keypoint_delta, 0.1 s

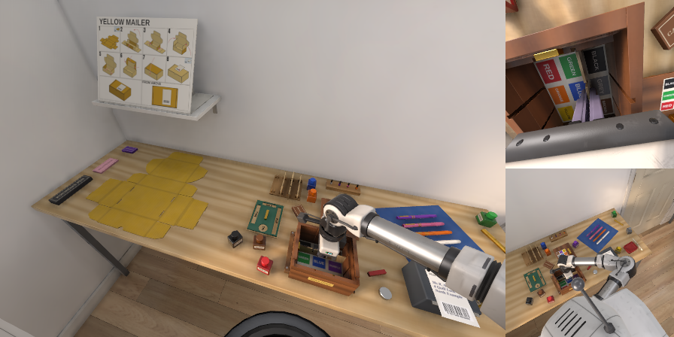R 223 619 298, 1 100 0, 29 0 96, 3. Base. Camera 655, 0 65 76, 100 0 0

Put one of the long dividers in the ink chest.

R500501500496500489503500512 B500500500
